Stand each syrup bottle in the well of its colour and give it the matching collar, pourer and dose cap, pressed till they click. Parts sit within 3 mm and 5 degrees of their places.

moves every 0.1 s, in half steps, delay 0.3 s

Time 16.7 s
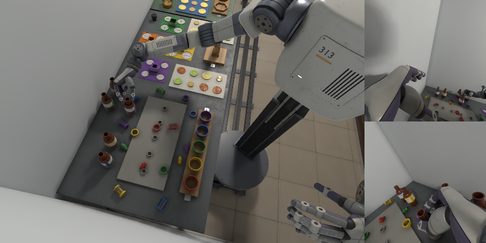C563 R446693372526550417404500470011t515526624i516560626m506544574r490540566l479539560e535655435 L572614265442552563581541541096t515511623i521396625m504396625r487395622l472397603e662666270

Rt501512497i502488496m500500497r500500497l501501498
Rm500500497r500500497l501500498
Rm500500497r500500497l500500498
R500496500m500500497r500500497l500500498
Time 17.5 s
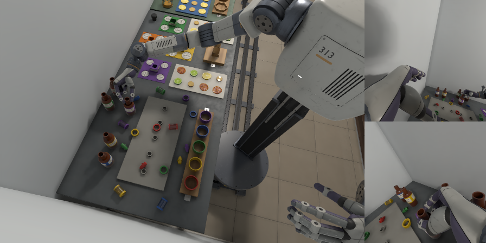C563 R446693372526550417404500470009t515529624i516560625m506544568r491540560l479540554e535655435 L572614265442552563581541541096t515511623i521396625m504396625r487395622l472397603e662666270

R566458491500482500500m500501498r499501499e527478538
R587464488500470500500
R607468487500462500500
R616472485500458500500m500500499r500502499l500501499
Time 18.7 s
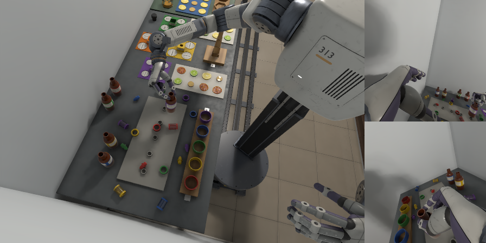C563 R497674367566551444435500424009t515529624i516560625m506545562r490543556l478542551e551645452 L572614265442552563581541541096t515511623i521396625m504396625r487395622l472397603e662666270

R600516485500470500500
R577516489500482500500
R549520495
R524524498
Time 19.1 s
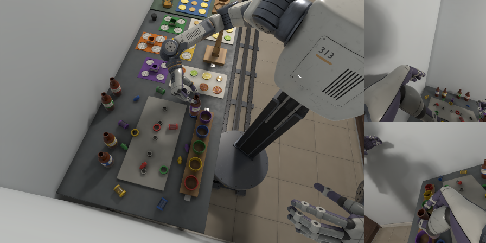C563 R522675365579551465460500408009t515529624i516560625m506545562r490543556l478542551e556644454 L572614265442552563581541541096t515511623i521396625m504396625r487395622l472397603e662666270

R509518498
R502508499
R498500501500498500500
hold
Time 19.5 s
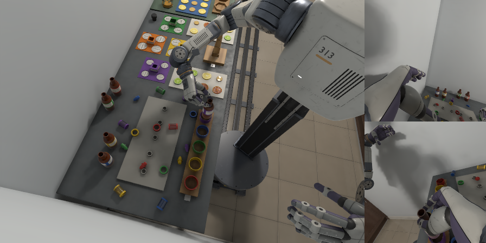C563 R534679364581551472467500405009t515529624i516560625m506545562r490543556l478542551e561644454 L572614265442552563581541541096t515511623i521396625m504396625r487395622l472397603e662666270

R500498500t503512497
R500500500502500499500
R498500501504500499500
R500500503
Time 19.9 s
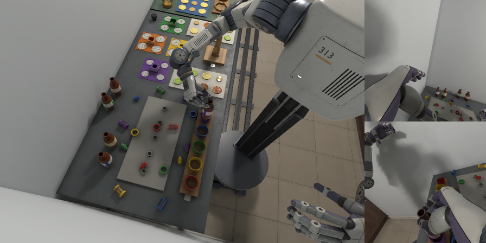C563 R534680364581551473468500405009t515529624i516560625m506545562r490543556l478542551e561645454 L572614265442552563581541541096t515511623i521396625m504396625r487395622l472397603e662666270

R500498503503500500500
hold
hold
hold
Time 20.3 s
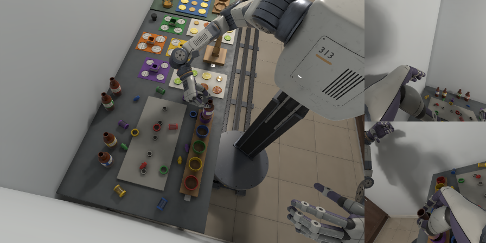C563 R534680364582551474468502405009t516529624i516560625m506545562r490543556l478542551e560644454 L572614265442552563581541541096t515511623i521396625m504396625r487395622l472397603e662666270

R500506500
R500510500
R500514500
R500514500
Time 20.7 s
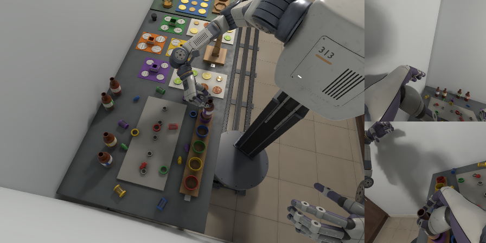C563 R534680364582551474468502405009t516529624i516560625m506545562r490543556l478542551e560644454 L572614265442552563581541541096t515511623i521396625m504396625r487395622l472397603e662666270

R500510500
hold
hold
hold
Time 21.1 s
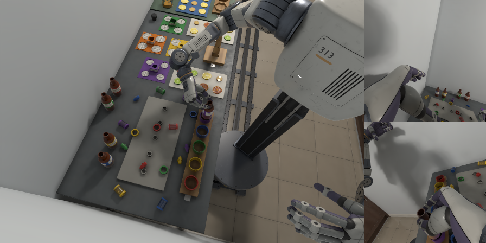C563 R534683364582551474468502405009t516529624i516560625m506545562r490543556l478542551e560645454 L572614265442552563581541541096t515511623i521396625m504396625r487395622l472397603e662666270

R500512500
R500524500
R500528500502502499500e496504495
R502524499t501509498i501492498
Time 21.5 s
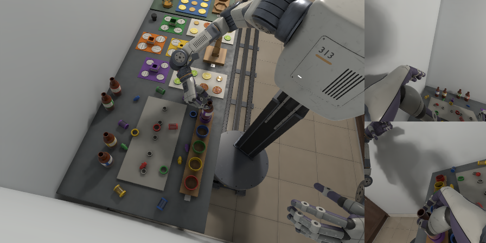C563 R534683364582551474468502405009t516529624i516560625m506545562r490543556l478542551e560645454 L572614265442552563581541541096t515511623i521396625m504396625r487395622l472397603e662666270

R500516500t500503499i500497499
R500508500t500499500i500501500
Rt501497500i500503500
R500502500t500495500i500505500
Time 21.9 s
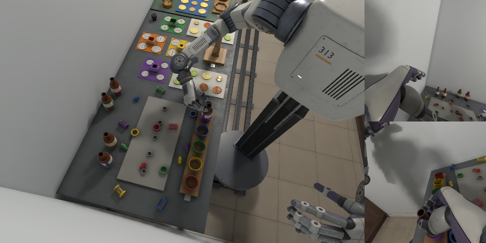C563 R534689364582551473468503405009t515529624i516560625m506545562r490543556l478542551e560646453 L572614265442552563581541541096t515511623i521396625m504396625r487395622l472397603e662666270

Rt500494500i500508500m500499505r500498504l500498504
Rt500498500m500499504r500499504l500499503
Rm500498508r500498507l501498506
R494488502498498501500m500499507l500500503
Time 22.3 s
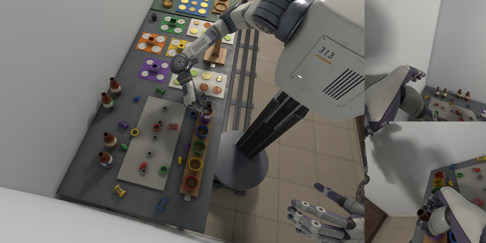C563 R534689364582551473468503405016t515524624i516564625m506545563r490543556l478542551e560646452 L572614265442552563581541541096t515511623i521396625m504396625r487395622l472397603e662666270

R485466507500498503500t500501500m500500506r500500504l500500503
R477458517499492508500t499493500i499507500m500500502r500500502l500500502
R471466528497482515500m500501502r500500502
R466488540495468525500t500494500
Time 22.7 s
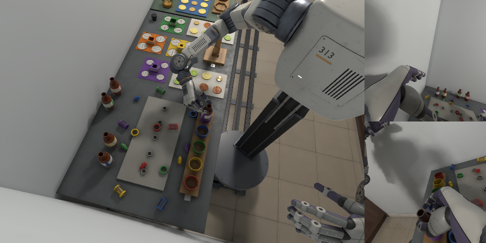C563 R534688364582551474468502405018t515523624i516570625m506543572r490540563l478540556e560646452 L572614265442552563581541541096t515511623i521396625m504396625r487395622l472397603e662666270

R459508551496458535500i500502500r500500501l500500501
R457524555494450542500
R460534555494448545500
R465544551494448545500l501499501
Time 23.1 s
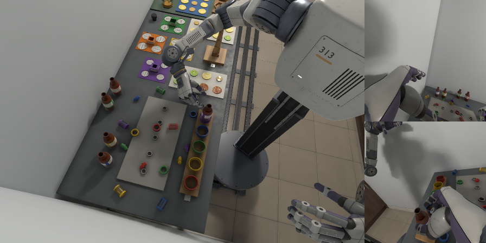C563 R527683371577562485483497401029t515517624i515577625m506544574r490541565l478540558e554643454 L572614265442552563581541541096t515511623i521396625m504396625r487395622l472397603e662666270

R469550550494448545500
R472554545495448544500
R474558541494452542500
R480558533495462534500
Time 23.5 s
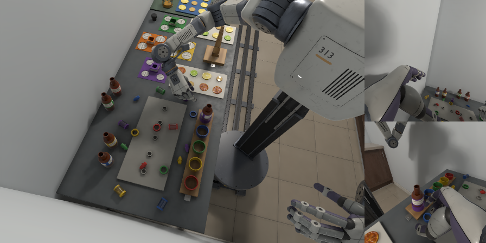C563 R518692383556583506521493402029t515516624i515577625m506544574r490541566l479539559e545640454 L572614265442552563581541541096t515511623i521396625m504396625r487395622l472397603e662666270

R487554525497476521500
R495538515501488510500
R498520507
hold
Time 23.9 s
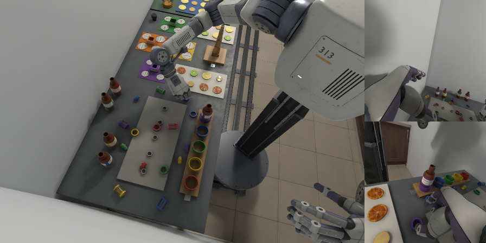C563 R512703391529594515551498414029t515516624i515577625m506544574r490541566l479539560e542639453 L572614265442552563581541541096t515511623i521396625m504396625r487395622l472397603e662666270

hold
hold
R502516499
R503534500t500505500i500495500
R503540500
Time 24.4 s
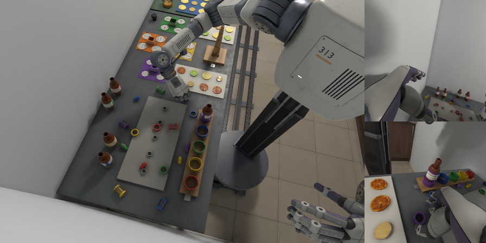C563 R512707392526595517553500415029t515516624i515577625m506544574r490541566l479539560e541639453 L572614265442552563581541541096t515511623i521396625m504396625r487395622l472397603e662666270

R504532502t500505500i500495500
R503518500t500504500i500495500
Rt500504500i500495500
R501504502i500495500
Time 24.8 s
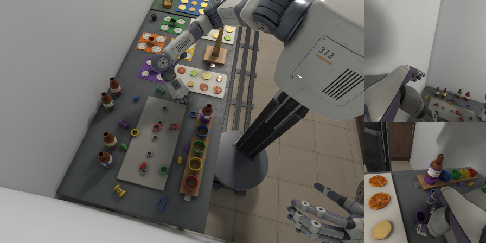C563 R512713392527595517553500415024t515520624i515573625m506544574r490541566l479539560e542641451 L572614265442552563581541541096t515511623i521396625m504396625r487395622l472397603e662666270

Rt499505500i500495500
Rt499505500i500495500
Rt499504499i500496499
Rt500509498i501492498m500500498r500500498l500500498
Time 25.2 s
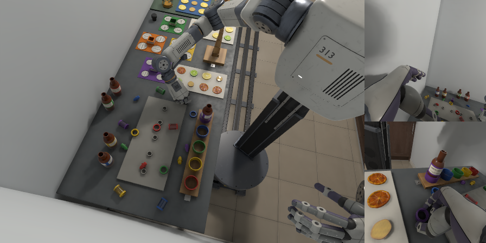C563 R512714392526595517553501415020t516521625i515568626m506544574r490541566l479539560e542642451 L572614265442552563581541541096t515511623i521396625m504396625r487395622l472397603e662666270

R503490497t500514497i502488497m500500497r500500497
R506460495i502488497m500500497l501500497
R514430483i501489497m500500497r500500497
R528412465500502500500t501508499i501493498m500500497r500500497l501501497e503470521
R543404445500504500500t501506499i501494499m500500497r500500497
